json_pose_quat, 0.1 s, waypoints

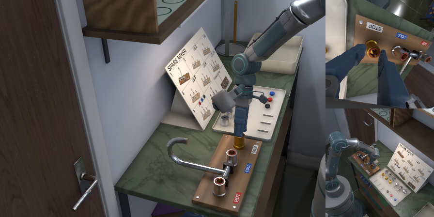R 400 213 88, -16 26 -95, -48 82 30, 36. Base. Camera -363 1015 924, 70 -45 -55, -58 -81 -8
{"arm": {"position": [0.400, 0.213, 0.088], "rotation": [0.043, 0.259, -0.954, -0.147], "gripper": 0.036}, "base": [0.000, 0.000, 0.000]}

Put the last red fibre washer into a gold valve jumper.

{"arm": {"position": [0.400, 0.214, 0.088], "rotation": [0.044, 0.259, -0.954, -0.143], "gripper": 0.032}}
